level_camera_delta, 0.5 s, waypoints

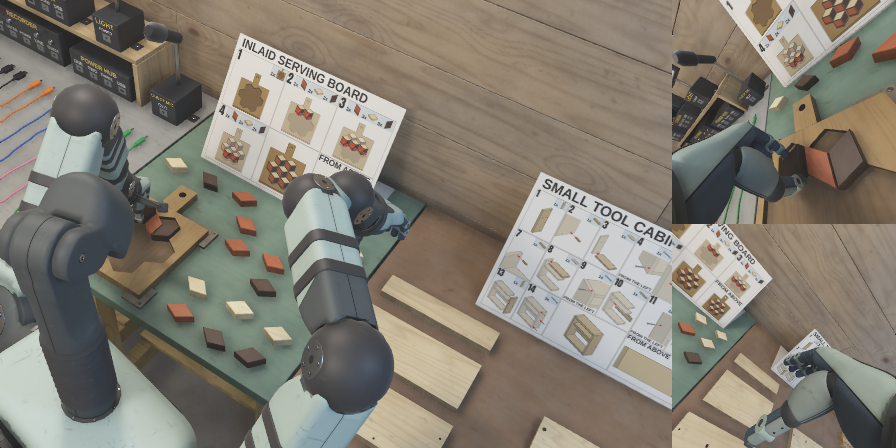R 138 811 712, 0 100 0, 67 0 74, 81, tips 13 -10 103, 18 89 104, 3 90 105, -11 90 102. L -287 1097 1009, 0 100 1, -4 1 -100, 15, tips 13 -20 104, 12 -58 105, 5 -38 53, -9 -37 47. Base. Camera 1145, 8 73 68, 99 -10 0

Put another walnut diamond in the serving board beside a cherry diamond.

R500500500500500500500 L501512500500500500485t501485496i503514496m500500500r500500500
